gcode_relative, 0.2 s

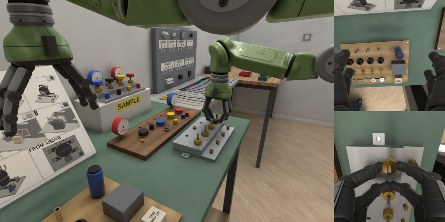R 405 -187 30, 0 0 -100, -99 -14 0, 18, tips 18 -16 146, 18 18 146, -18 6 142, -18 -4 142. L 529 323 194, 0 0 -100, 0 -100 0, 126, tips 18 74 147, 18 -74 147, -18 -74 147, -18 74 147. Base. Camera 156 473 323, 55 -76 -35, -81 -59 0

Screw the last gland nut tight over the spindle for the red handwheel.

T1 G91 G1 X7.4 Y-1.3 Z-0.1 A-0.2 B0.0 C-23.7 S3.0
